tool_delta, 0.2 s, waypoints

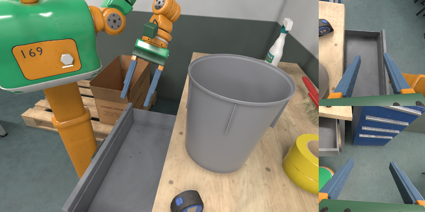R -423 171 170, 46 75 -48, -42 -29 -86, 80. L -54 272 382, -32 82 -47, -95 -26 19, 50. Camera 1372, 1 61 79, 100 -2 0

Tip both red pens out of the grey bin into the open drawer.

R500500500500500500500 L520500455514498491500
